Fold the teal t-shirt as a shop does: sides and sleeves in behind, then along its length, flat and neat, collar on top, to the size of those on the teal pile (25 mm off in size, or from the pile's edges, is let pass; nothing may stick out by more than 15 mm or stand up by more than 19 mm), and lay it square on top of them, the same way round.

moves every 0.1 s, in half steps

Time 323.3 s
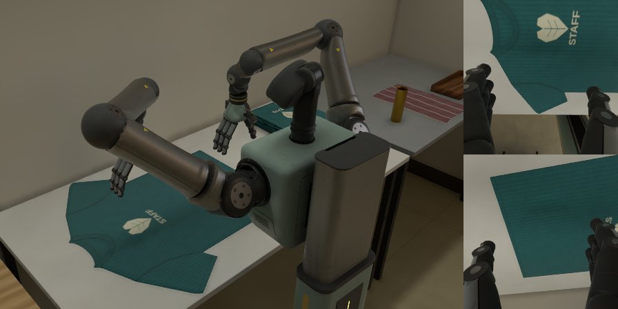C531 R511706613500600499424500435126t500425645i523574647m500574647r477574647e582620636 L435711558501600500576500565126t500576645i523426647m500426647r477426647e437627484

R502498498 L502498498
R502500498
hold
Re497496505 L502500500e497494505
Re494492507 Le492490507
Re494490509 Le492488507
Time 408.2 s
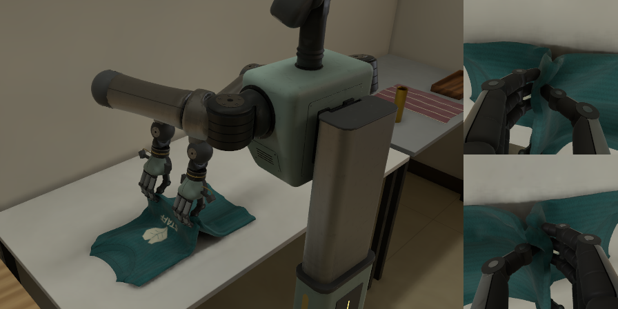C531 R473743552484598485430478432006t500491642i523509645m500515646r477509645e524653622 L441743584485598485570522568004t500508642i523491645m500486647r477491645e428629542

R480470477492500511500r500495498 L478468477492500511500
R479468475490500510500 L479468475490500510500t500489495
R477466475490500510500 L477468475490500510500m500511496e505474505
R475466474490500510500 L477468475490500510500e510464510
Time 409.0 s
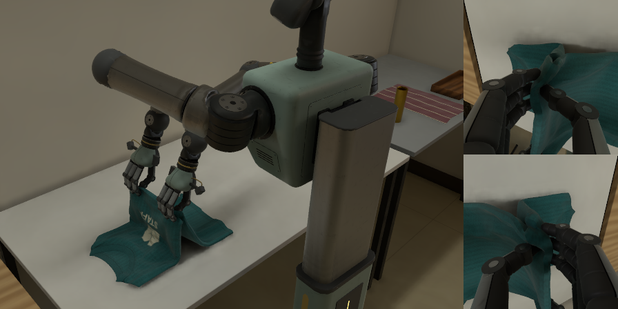C531 R462729541470591472434459437005t500492642i523509645m500515646r477509645e524650622 L430729573471591471566541563004t500508642i523491645m500486647r477491645e430615543

R479468475490500510500 L479468475492500511500e512470509
R489482485 L489480485494500507500
R499492496
R502496498500500502500 L502498500
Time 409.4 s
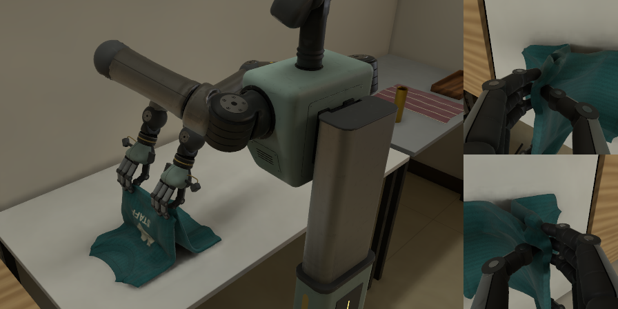C531 R458724538467588468436453439005t500492642i523509645m500515646r477509645e524650622 L426725570466588468564547561004t500507642i523491645m500486647r477491645e432611544

hold
hold
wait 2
R504500501
L502498500
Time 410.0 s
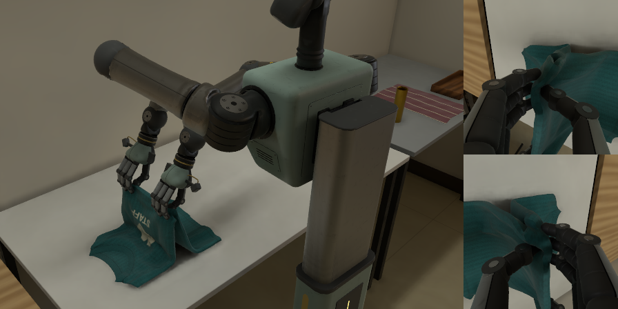C531 R458724538466588467437453439005t500492642i523509645m500515646r477509645e524650622 L426725570466588468564547561004t500507642i523491645m500486647r477491645e432611544

hold
R504498499
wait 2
R494482491497500504500 L494482491497500504500e507482504
R484464480495500505500 L484466480495500505500e515462505
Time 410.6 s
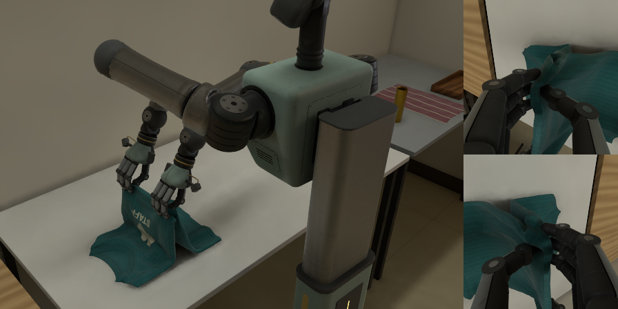C531 R458724538466588467437453439005t500492642i523509645m500515646r477509645e524650622 L426725570466588467564547561004t500508642i523491645m500486647r477491645e432609544

R481456476494500507500 L479458475492500507500
R481460476494500507500 L479458475492500507500
R478460477492500507500 L478458477492500507500
R478460477492500507500 L480460477492500507500e513468499
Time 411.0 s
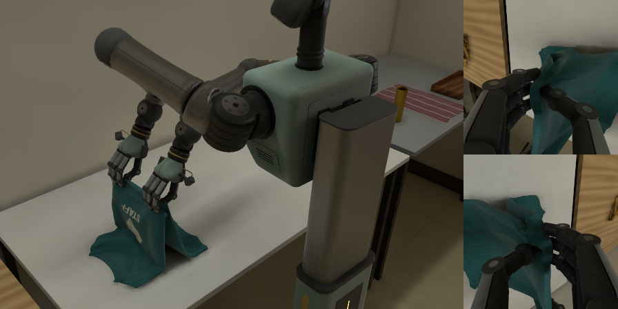C531 R453715532462585463439447441005t500492642i523509645m500515646r477509645e522648620 L421716565462585463562553559004t500507642i523491645m500486647r477491645e434602542

R480458477494500507500 L480460477492500509500e520460504
R484456478494500507500 L482458480494500509500e515466499
R489456485494500507500 L489456485494500507500e509474494
R494456491495500505500 L494454491e511474494
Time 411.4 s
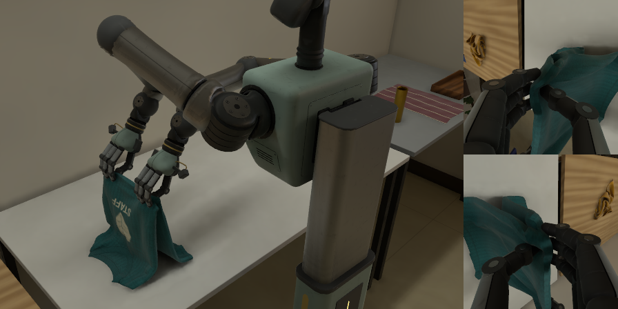C531 R448705528457581459442441444005t500492642i523509645m500515646r477509645e520645619 L415706560457581459558559556004t500507642i523491645m500485647r477491645e437594541

R499454496495500503500 L497452495497500504500e519466498
R499452496497500504500 L499452496495500503500e526462503
R501454496497500504500 L501454494495500503500e524468503
R499454494497500504500 L499454496497500505500
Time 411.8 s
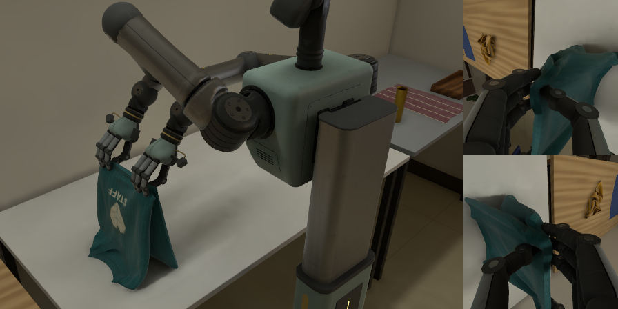C531 R447695527456579457443438445005t500492642i523509645m500515646r477509645e520641619 L414696559456579457557562554004t500507642i523491645m500485647r477491645e441586539

R497452493497500504500 L497452495497498505500
R499454494497500504500 L499454496497498504500
R502456498 L500456498498500502500
R505458503e502474509 L506458501
